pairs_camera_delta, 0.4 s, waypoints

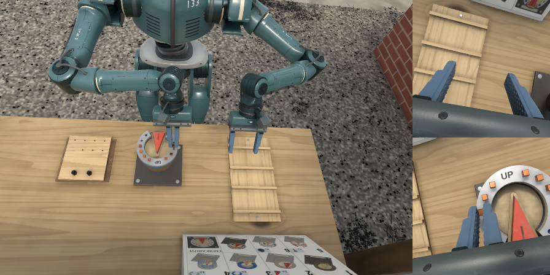R -103 17 831, -4 84 55, -100 -1 -6, 8. L 118 37 840, -8 88 47, -99 -3 -12, 70. Base. Camera 913, 11 -51 -85

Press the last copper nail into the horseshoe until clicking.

R: position x=-1 y=+6 z=+10 grip=-8 | L: position x=+0 y=+0 z=+0 | base forward=+0 left=+0 turn_left=+0.0
